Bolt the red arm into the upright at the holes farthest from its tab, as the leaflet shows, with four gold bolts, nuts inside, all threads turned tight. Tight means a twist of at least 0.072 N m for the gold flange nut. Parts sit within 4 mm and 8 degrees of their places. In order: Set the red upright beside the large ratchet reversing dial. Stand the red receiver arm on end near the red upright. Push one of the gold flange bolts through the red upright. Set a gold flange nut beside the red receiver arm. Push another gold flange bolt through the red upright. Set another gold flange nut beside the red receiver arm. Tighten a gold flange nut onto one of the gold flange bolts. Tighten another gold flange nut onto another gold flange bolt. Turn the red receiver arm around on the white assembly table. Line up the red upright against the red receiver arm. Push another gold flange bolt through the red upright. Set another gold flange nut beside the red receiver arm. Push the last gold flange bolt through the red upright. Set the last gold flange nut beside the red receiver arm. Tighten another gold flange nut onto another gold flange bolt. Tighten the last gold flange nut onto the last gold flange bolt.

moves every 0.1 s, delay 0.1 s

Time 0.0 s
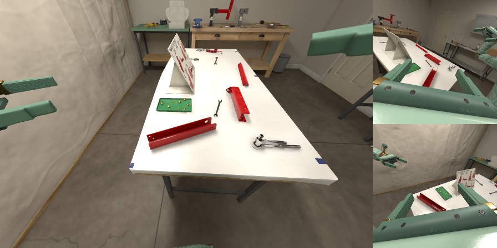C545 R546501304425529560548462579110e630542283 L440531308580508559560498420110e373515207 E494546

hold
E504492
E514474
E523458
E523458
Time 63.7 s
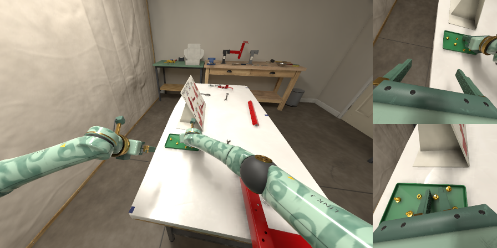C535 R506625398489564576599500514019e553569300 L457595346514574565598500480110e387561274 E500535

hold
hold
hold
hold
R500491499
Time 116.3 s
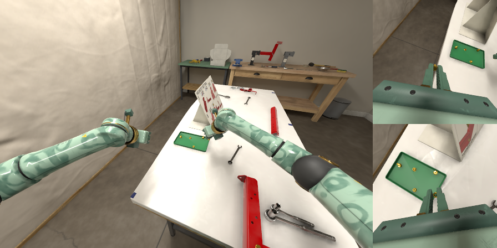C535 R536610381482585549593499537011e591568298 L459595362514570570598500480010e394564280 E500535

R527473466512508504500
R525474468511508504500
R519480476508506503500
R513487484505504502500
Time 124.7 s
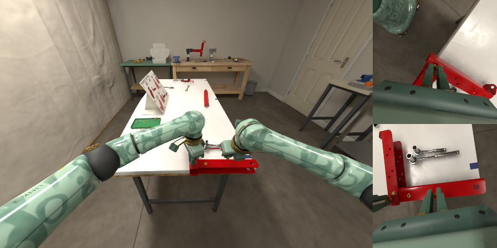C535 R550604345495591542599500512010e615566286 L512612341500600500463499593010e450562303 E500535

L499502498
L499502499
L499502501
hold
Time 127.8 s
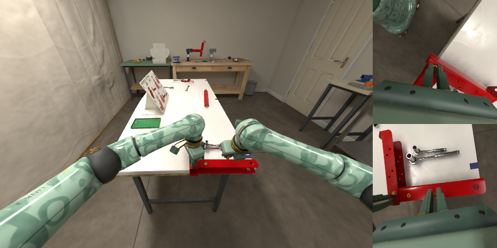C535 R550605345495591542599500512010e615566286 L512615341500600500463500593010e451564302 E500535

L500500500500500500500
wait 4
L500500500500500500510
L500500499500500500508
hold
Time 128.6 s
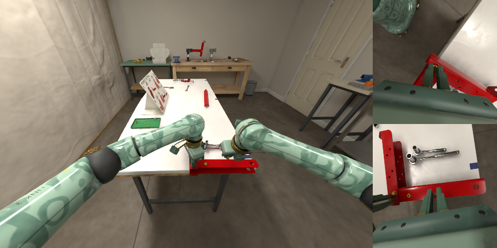C535 R550604345495591542599500512010e615566286 L512615341500600500463500593018e451564302 E500535

hold
L500499500
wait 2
R493501499500494500500 L499492499
R484503499500486500500 L498485500500497500500
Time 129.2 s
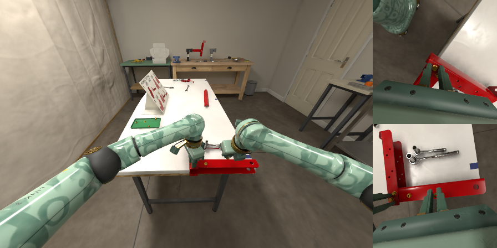C535 R550604345495591542599500512010e615566286 L512615341500600500463500593018e451564302 E500535

R474505499500477500500 L493482502500489500500
R468507499500472500500 L487481505500480500500
R472511499501476500500 L480485508500471500500
R481515499501484500500 L477492509500465500500
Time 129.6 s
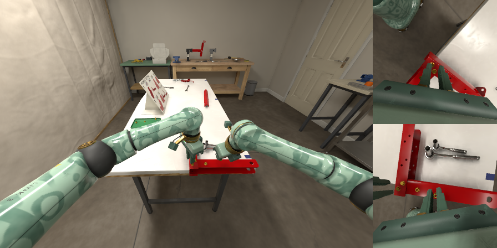C535 R540607345483591538591500542010e611568287 L509608342500600501448500586018e448559304 E500535

R491514499500492501500 L481496507499470500500
R498510500 L487497505499480500500
R501505499 L494498502500490500500
L498499500
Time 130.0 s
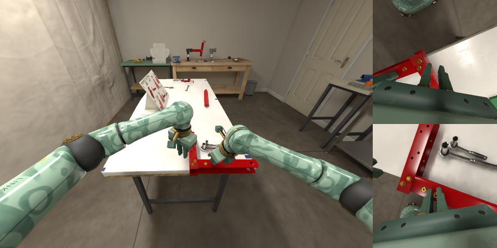C535 R535613344476591535583500555010e609572287 L501605345500600500417500556018e441555304 E500535

hold
hold
R500500500
R500501500
R500502500
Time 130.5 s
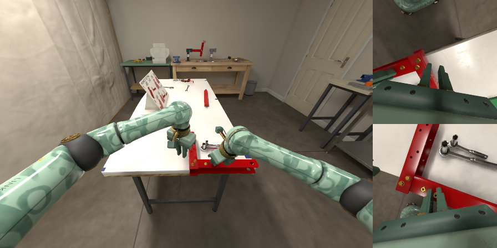C535 R535613344476591535583500555010e609572287 L500605345500600501416500554018e441555304 E500535

R500502499
R500502499
R500503499
R500503499
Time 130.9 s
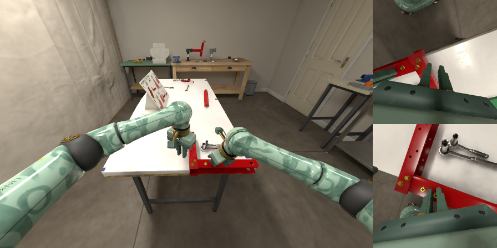C535 R535614344476591535583500555010e609573287 L500605345500600501416500554018e441555304 E500535

R500499499
hold
hold
hold
hold
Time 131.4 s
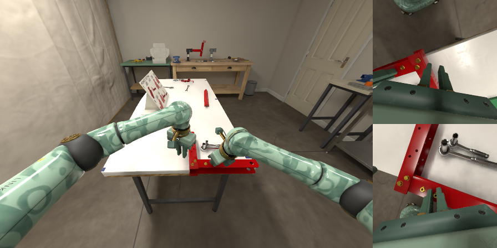C535 R535615344476591535583500555010e609573286 L500605345500600501416500554018e441555304 E500535

hold
R499500500500500500512
hold
hold
hold
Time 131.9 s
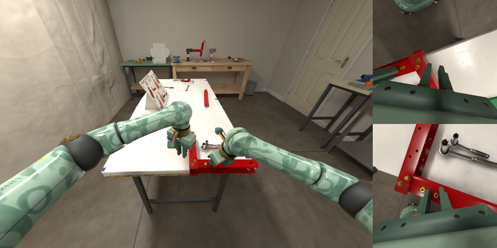C535 R535615344476591535583500555022e608573287 L500605345500600501416500554018e441555304 E500535

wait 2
R500493499
R500486499502500500500
R500483500507500503500
R500485501512501507507
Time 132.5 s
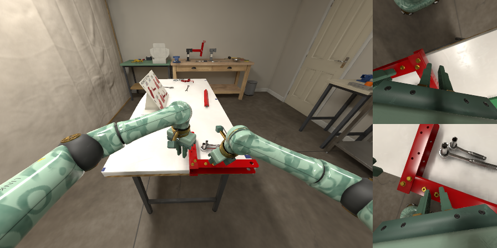C535 R535611344476589538583500555022e609572287 L500605345500600501416500554018e441555304 E500535

R500493501517501511500
R499499501522501514500
R500501500526501515500
R500501499527501515500
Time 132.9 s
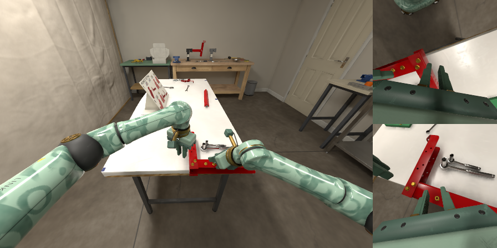C535 R535608345462570561585500553029e616577277 L500605345500600500416500554018e441555304 E500535

R500500498527501516500
R500500498527500516500e498535452
R500500497526500515500
R500501496525501515500
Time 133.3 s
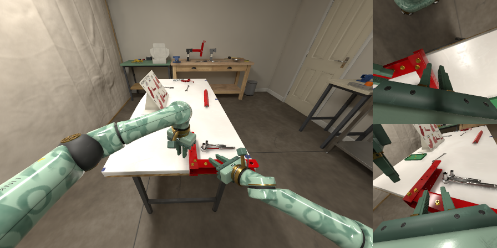C535 R535608345451531581585499552029e620590259 L500605345500600501416500554018e441555304 E500535

R501505495520501512500
R501510496513501507500
R501510498507501504500
R501508499
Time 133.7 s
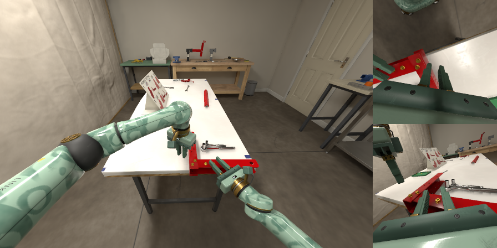C535 R536610344449503586586499551029e607606240 L500605345500600501416500554018e441555304 E500535

R500504499
hold
hold
hold
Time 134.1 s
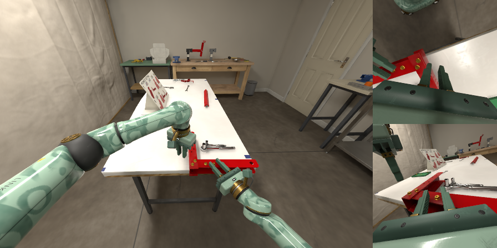C535 R536612343450501586586499550029e604609236 L500605345500600501416500554018e441555304 E500535

R500500500
R500501500
R500502500
R500503500
R500503499
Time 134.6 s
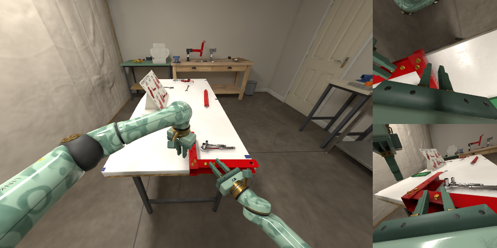C535 R536613344450501586586500550029e603609236 L500605345500600501416500554018e441555304 E500535

R500502499
R500502500
R500503500
R500500500
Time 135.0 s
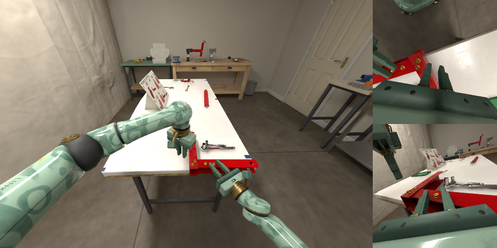C535 R536614344449501586586500551029e602609236 L500605345500600501416500554018e441555304 E500535

hold
hold
hold
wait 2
R501499499500500500491
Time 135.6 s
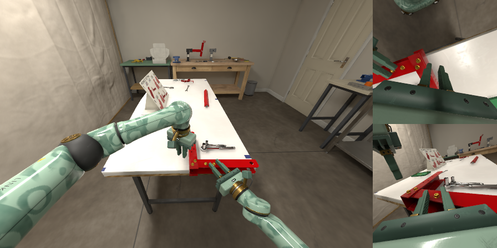C535 R536613344450501586586500550029e602609236 L500605345500600501416500554018e441555304 E500535

R502498500
R502498500
R502498500
hold
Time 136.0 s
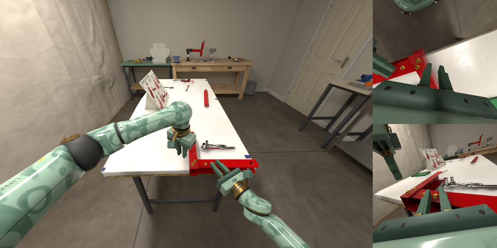C535 R536613344450501586586500550020e603609236 L500605345500600501416500554018e441555304 E500535

R500499499500499500500
R500499499
hold
R500499500500500500480
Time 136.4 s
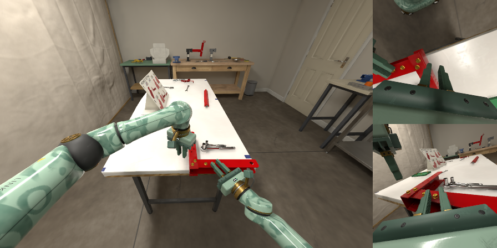C535 R537613343449501586586500551020e604609236 L500605345500600501416500554018e441555304 E500535

hold
hold
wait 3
R501496498 L507501500
R503493494 L515504500
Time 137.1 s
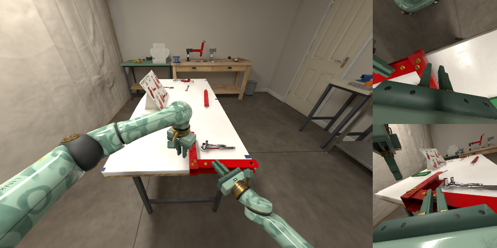C535 R537613344449501586586500551010e604608236 L500605345500600501416500554018e441555304 E500535

R509494484499500502500 L524507499
R513495475497500506500 L530509499
R509498475491500516500 L526508500500500500500
R502502482485500527500 L519505500
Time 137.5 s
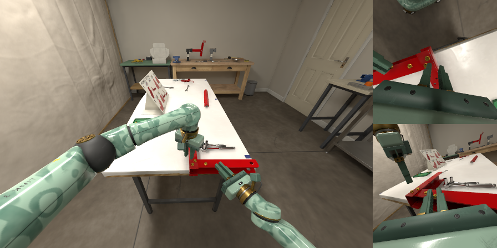C535 R540610337449502586586504551010e608606230 L510608346500600500416500554018e451556304 E500535

R495505490480501535500 L509502500
R491506495477501541500
R489506497476500543500
R489506498476500542500
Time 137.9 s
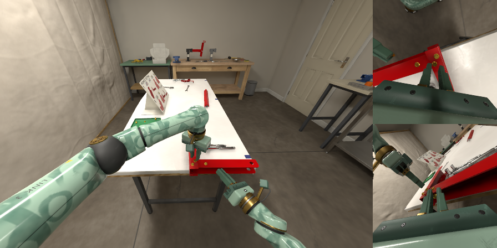C535 R539612332449501586569560541010e605608223 L515610346500600500416500554018e456556304 E500535

R489507498476500542500
R489507498475500543500
R490506497476500542500
R490506497476500542500
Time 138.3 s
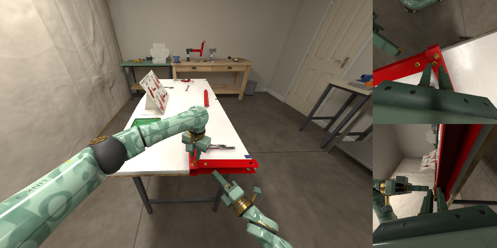C535 R535615331448500586514599509010e599611222 L515610346500600500416500554018e456556304 E500535

R490506498476500543500
R490506498475500543500
R489506497475500542500
R489506497476500542500
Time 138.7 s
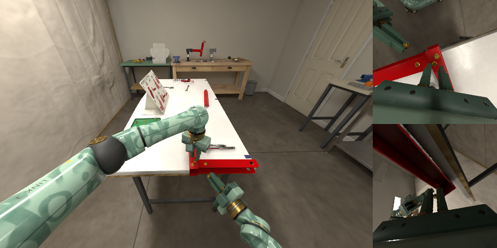C535 R530618330449499586451582472010e593613220 L515610346500600500416500554018e456556304 E500535

R490506498476500542500
R490506499477500540500
R489505503482500531500
R490503508489500520500
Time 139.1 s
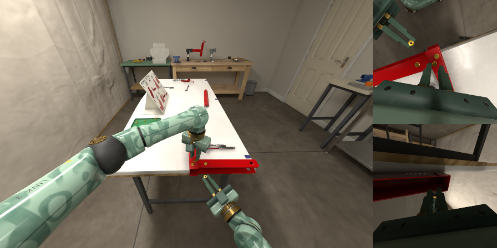C535 R526621329450499586416522451010e588614220 L515610346500600500416500554018e456556304 E500535

R492501509494500510500
R495500507
R497499504
hold
